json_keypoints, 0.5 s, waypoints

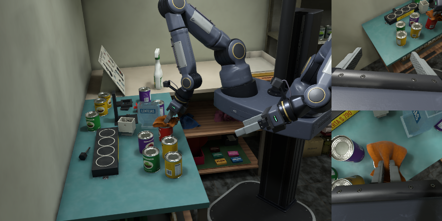R 357 -305 106, 22 -45 -87, -91 -42 -1, 12. L 458 152 283, 44 -74 -51, -90 -37 -24, 110. Base. Camera 1189 619 766, -60 -67 -44, -73 68 -4
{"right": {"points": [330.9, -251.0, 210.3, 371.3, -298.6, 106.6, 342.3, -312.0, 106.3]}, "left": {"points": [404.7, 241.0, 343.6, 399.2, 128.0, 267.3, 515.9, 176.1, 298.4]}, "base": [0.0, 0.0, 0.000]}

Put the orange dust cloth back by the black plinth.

{"right": {"points": [340.9, -262.9, 209.9, 378.0, -311.7, 105.9, 354.0, -322.6, 105.8]}, "left": {"points": [404.5, 240.9, 343.7, 399.1, 127.9, 267.4, 515.7, 176.0, 298.6]}, "base": [0.0, 0.2, 0.000]}
